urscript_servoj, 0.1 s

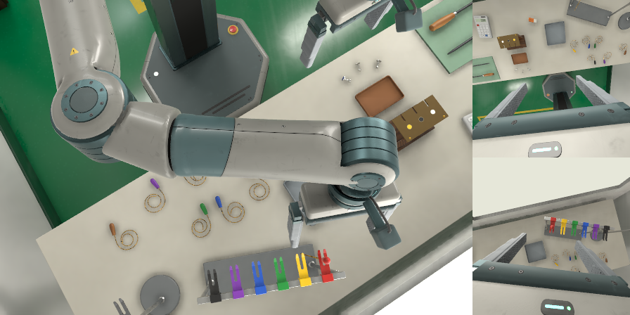R joints 101 19 -89 71 -101 92 -106, 793 -129 1227, 32 -13 -94, -37 -93 0, 128. L joints 105 23 -78 106 -72 103 -94, 519 58 1284, 0 0 -100, 0 -100 0, 128. Torso joints 834. Camera 712 -276 1931, -17 10 -98, 53 85 0
servoj([1.7555, 0.3240, -1.5553, 1.2479, -1.7705, 1.5996, -1.8514]) # right
rq_move(1) # right
servoj([1.8267, 0.4096, -1.3570, 1.8551, -1.2521, 1.8000, -1.6334]) # left
rq_move(0) # left
set_torso([0.834])

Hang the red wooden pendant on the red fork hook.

halt
